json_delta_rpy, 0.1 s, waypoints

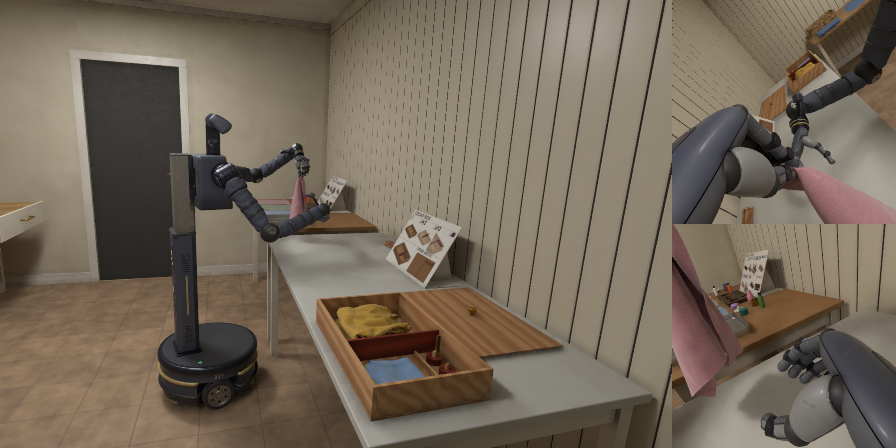R 568 -135 167, -22 77 -60, 88 42 21, 49, tips 15 15 124, 21 79 125, 4 79 125, -12 80 122, -28 82 109. L 559 46 397, -7 -37 -93, 16 91 -37, 0, tips 13 -42 124, 22 -49 125, 2 -48 126, -13 -47 122, -28 -49 109. Base. Camera -378 -2128 605, 47 86 -21, 88 -47 4

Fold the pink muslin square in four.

{"right": {"position": {"x": 20.6, "y": 15.7, "z": -0.9}, "rotation": {"roll": -2.2, "pitch": 0.5, "yaw": 8.7}, "grip": 0.51, "thumb": {"thumb_x": 0.1, "thumb_y": 1.0, "thumb_z": 0.0}, "index": {"index_x": -0.1, "index_y": -1.1, "index_z": 0.0}, "middle": {"middle_x": 0.0, "middle_y": 0.1, "middle_z": 0.0}, "ring": {"ring_x": 0.0, "ring_y": -0.2, "ring_z": 0.0}, "little": {"little_x": 0.1, "little_y": 0.2, "little_z": 0.0}}, "left": {"position": {"x": -0.2, "y": 0.1, "z": 0.1}, "rotation": {"roll": 0.0, "pitch": 0.0, "yaw": 0.8}, "thumb": {"thumb_x": 7.1, "thumb_y": -37.1, "thumb_z": -20.6}, "index": {"index_x": -3.1, "index_y": 21.8, "index_z": -10.7}, "middle": {"middle_x": 3.2, "middle_y": 12.2, "middle_z": -6.9}, "ring": {"ring_x": 0.0, "ring_y": 0.1, "ring_z": 0.0}, "little": {"little_x": 0.2, "little_y": -0.6, "little_z": 0.0}}, "base": {"forward": 0.1, "left": 0.0, "turn_left": 0.0}}
